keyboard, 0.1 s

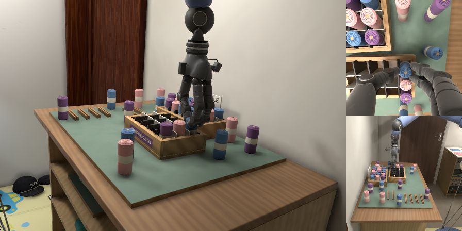R 70 230 792, 2 100 -1, 46 -2 -89, 24, tips 0 -23 177, 15 24 179, -15 24 178. Base. Camera 339, 2 28 96, 100 -8 0

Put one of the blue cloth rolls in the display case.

> f2 x15
